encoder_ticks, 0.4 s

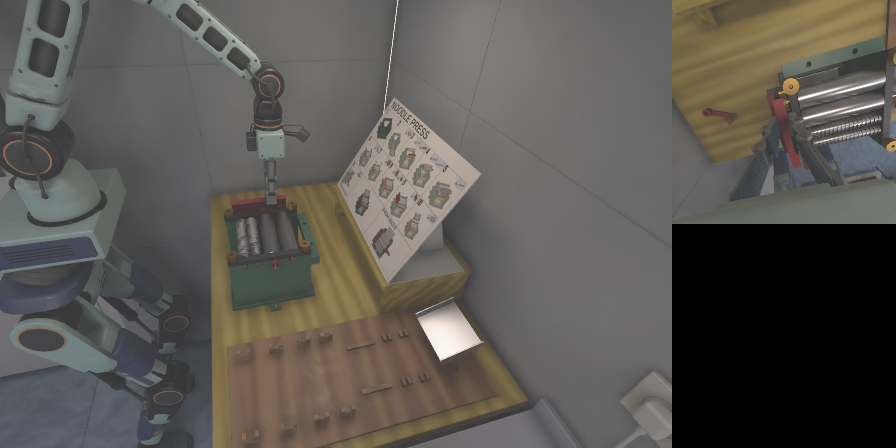R joints -1 24 0 109 -2 49 3, 474 4 184, -5 -2 -100, 0 -100 2, 16. Torso joints 388. Base. Camera 403 -780 700, 24 75 -62, 96 -28 4
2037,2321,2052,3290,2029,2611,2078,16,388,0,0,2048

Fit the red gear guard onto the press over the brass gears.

2038,2327,2053,3291,2030,2605,2077,6,389,0,0,2048
